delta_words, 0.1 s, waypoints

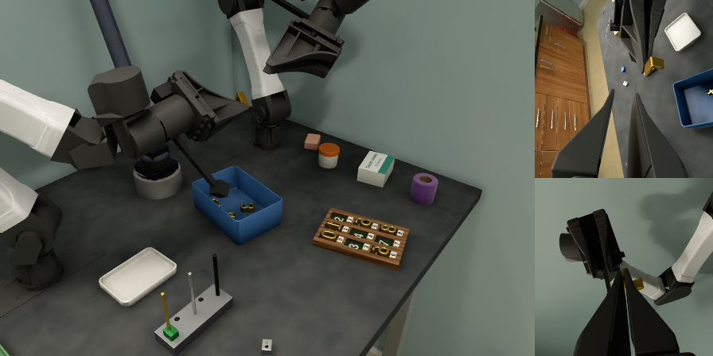R -43 311 671, 66 -11 74, -41 78 48, 4. L 6 252 725, -42 44 -79, -23 79 57, 19. Camera 1358, 0 55 83, 100 0 0

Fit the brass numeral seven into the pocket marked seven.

R right 1 up 14 near 6 tipaway 4 ccw 1 tipright 6 close 4 L left 17 up 3 near 6
